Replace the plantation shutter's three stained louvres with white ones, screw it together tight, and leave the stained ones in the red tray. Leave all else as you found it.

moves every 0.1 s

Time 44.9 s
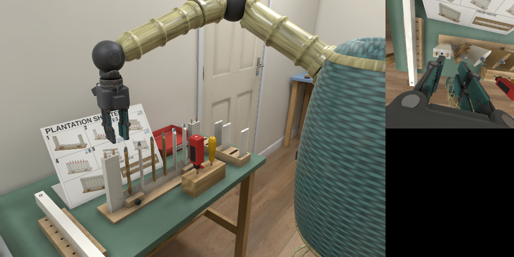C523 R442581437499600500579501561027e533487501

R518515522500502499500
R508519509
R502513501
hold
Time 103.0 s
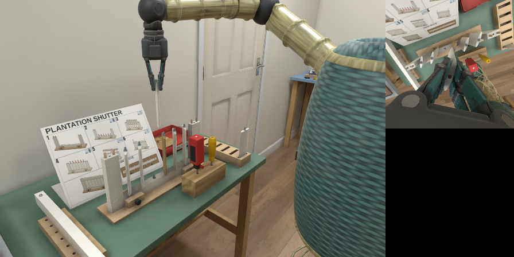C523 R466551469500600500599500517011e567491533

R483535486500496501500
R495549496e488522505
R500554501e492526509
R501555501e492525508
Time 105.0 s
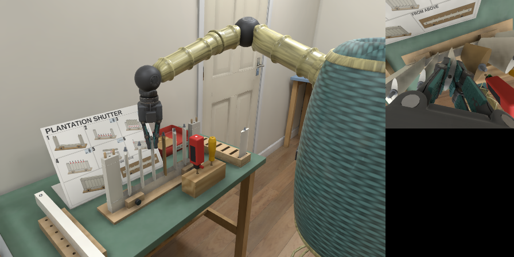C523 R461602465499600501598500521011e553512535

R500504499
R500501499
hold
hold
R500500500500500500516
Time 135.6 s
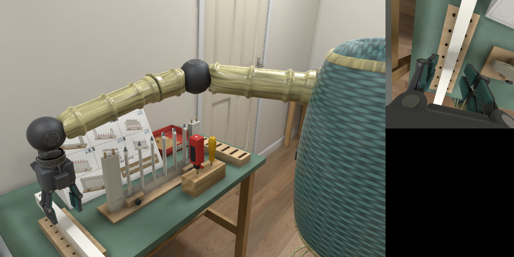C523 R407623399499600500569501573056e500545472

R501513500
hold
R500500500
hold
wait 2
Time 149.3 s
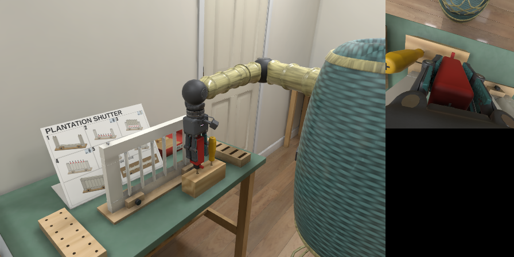C523 R502613466503600501430503428042e580554555

R500500500500500500490
R500500499500500500490
R500500499500500500490
hold
hold
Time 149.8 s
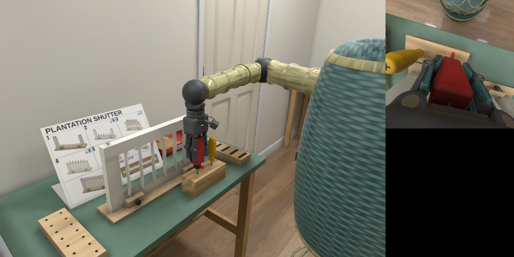C523 R502613466503600501430503428042e580554555

hold
hold
R500488500
R500476500
R500470499e500488501
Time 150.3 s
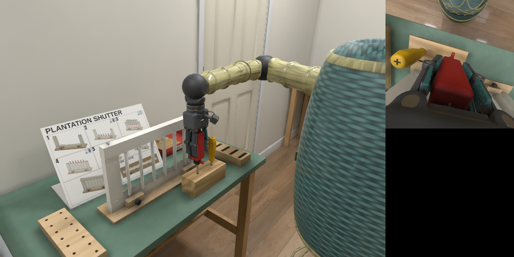C523 R502607466503600501430503428042e581551555

R500469499
R500469500
R500467500500500500500
R500458500e499481498
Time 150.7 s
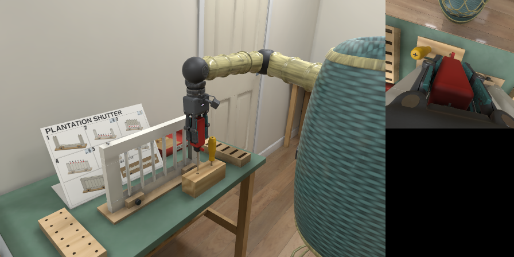C523 R502593466503600501430503428042e581544555

R500451499500499501500e500478498
R501446499e501473498
R501444500500499501500e501472497
R501445500e501473497
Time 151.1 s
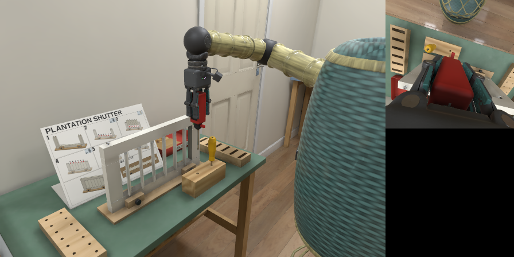C523 R503570466501600501431501427042e581534554

R500446499500500501500e499473495
R495446497500499501500e495473493
R489449494500499501500e489471489
R475460486e483458482
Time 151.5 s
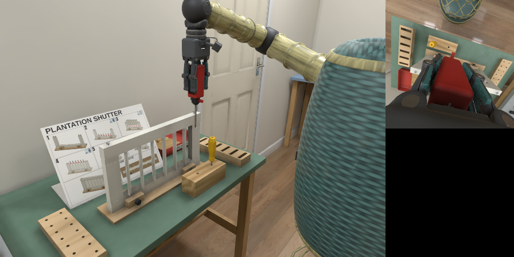C523 R500547465500600500432500427042e579522551

R462474480e477450475
R453487477e468464473
R451497477e461484474
R450503478
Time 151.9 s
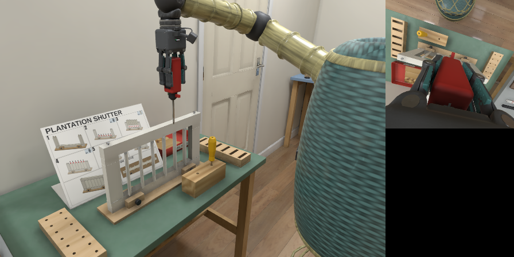C523 R480543455501600501432501427042e565507540

R450503477
R450502475
R451502475
R451503476
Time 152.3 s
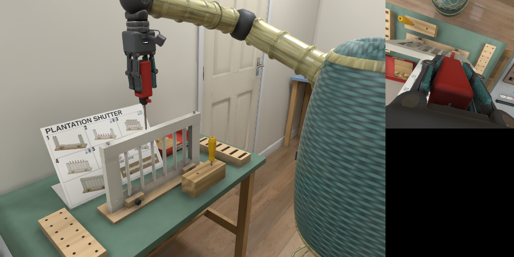C523 R458544445501600501432501427042e547505527

R451503477
R452503477e464505466
R454502478
R464502482
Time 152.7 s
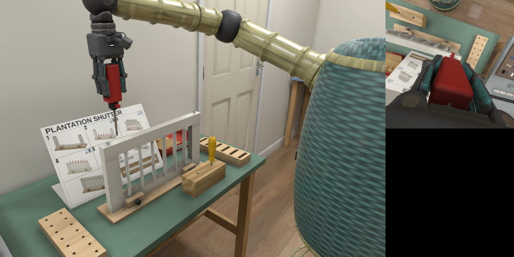C523 R437544436501600501432501427042e531506511

R476501488
R488501494
hold
hold
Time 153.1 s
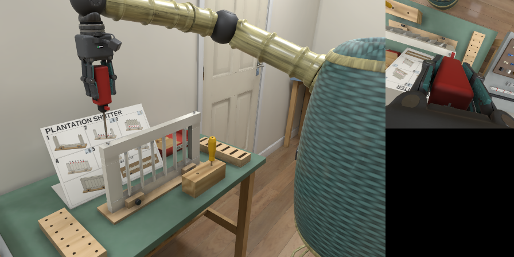C523 R432545433500600501432500427042e526506506

hold
R500504500
R500509501
R500509501
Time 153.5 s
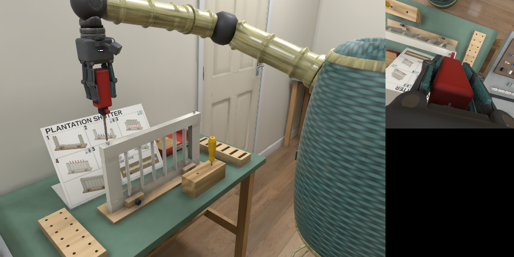C523 R432548434499600501432500427042e526508506

R501507500500500499500
R501506499
R500506499
R500507499
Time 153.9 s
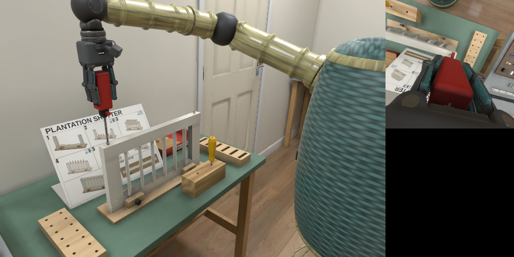C523 R432549434500600501432500427042e526508507

hold
hold
hold
R500507500
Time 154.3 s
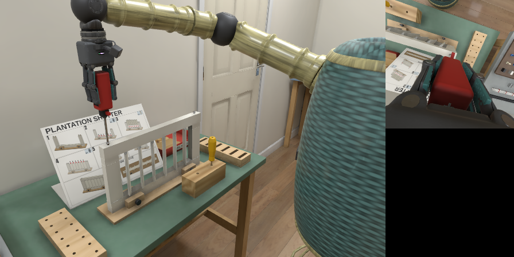C523 R432549434500600501432500427042e526508507

hold
R500507500
hold
R499507499
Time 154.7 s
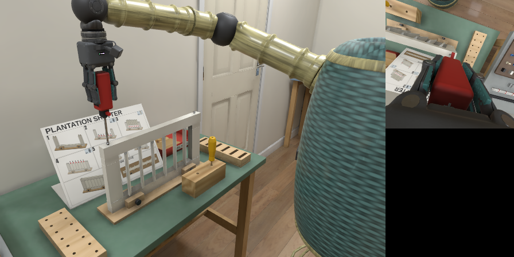C523 R433549434499600501432500427042e526508507

hold
hold
R500507500
hold
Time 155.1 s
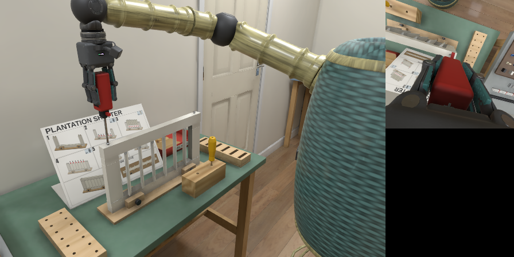C523 R432550434500600501432500427042e526509507

hold
hold
hold
R500507499
